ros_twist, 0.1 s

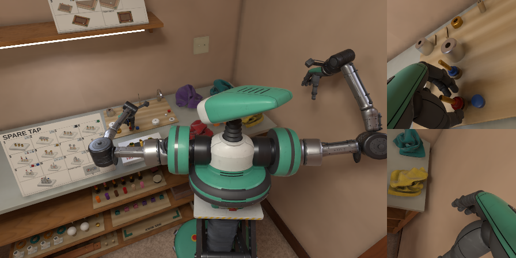R 331 -372 388, 0 0 -100, 100 0 0, 96, tips 15 -12 123, 21 106 124, 4 106 125, -13 107 122, -28 104 102. L 465 538 43, -1 0 -100, -77 -63 0, 28, tips 16 -26 124, 24 -68 125, 6 -69 125, -10 -40 66, -21 -39 59. Base. Camera -566 134 920, 75 2 -66, 2 -100 0

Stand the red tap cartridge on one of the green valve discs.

right_twist: {linear: {x: 0.000, y: 0.000, z: 0.000}, angular: {x: 0.00, y: 0.00, z: 0.00}}
right_gripper: {position: 0.096}
right_thumb: {thumb_x: 0.000, thumb_y: 0.000, thumb_z: 0.000}
right_index: {index_x: 0.000, index_y: 0.000, index_z: 0.000}
right_middle: {middle_x: 0.000, middle_y: 0.000, middle_z: 0.000}
right_ring: {ring_x: 0.000, ring_y: 0.000, ring_z: 0.000}
right_little: {little_x: 0.000, little_y: 0.000, little_z: 0.000}
left_twist: {linear: {x: 0.000, y: 0.000, z: 0.000}, angular: {x: 0.00, y: 0.00, z: 0.00}}
left_gripper: {position: 0.028}
left_thumb: {thumb_x: 0.000, thumb_y: 0.000, thumb_z: 0.000}
left_index: {index_x: 0.000, index_y: 0.000, index_z: 0.000}
left_middle: {middle_x: 0.000, middle_y: 0.000, middle_z: 0.000}
left_ring: {ring_x: 0.000, ring_y: 0.000, ring_z: 0.000}
left_little: {little_x: 0.000, little_y: 0.000, little_z: 0.000}
cmd_vel: {linear: {x: 0.000, y: 0.000}, angular: {z: 0.00}}
